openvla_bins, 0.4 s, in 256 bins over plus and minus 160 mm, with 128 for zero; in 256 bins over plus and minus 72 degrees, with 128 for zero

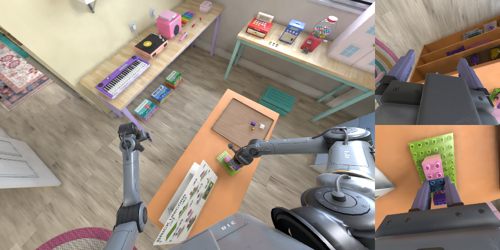R 303 253 853, 0 40 92, 79 -57 25, 31. L -286 109 795, 0 40 91, 92 -36 16, 94. Base. Camera 1731, 0 -40 -92

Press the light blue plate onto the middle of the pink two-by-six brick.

127 129 130 128 127 127 0 128 128 128 128 128 128 255 128 128 128
